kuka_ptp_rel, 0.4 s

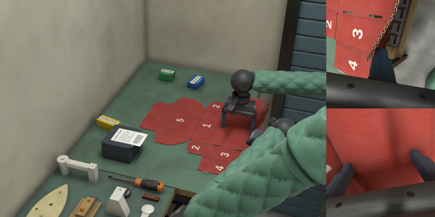R joints 10 46 -29 110 44 -93 -69, 599 -357 815, 0 0 -100, 97 25 0, 101. L joints 39 14 -93 114 2 -92 15, 474 -188 839, 57 -13 -81, -82 -20 -54, 0. Torso joints 855. Camera -7 1067 1902, 47 -69 -55, -83 -56 0

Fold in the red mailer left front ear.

R: PTP_REL {A1 -0.06, A2 0.06, A3 0.05, A4 0.07, A5 0.04, A6 0.03, A7 0.00}
R: GRIP(101.0)
L: PTP_REL {A1 2.00, A2 -1.46, A3 6.00, A4 -3.21, A5 12.58, A6 2.76, A7 -3.13}
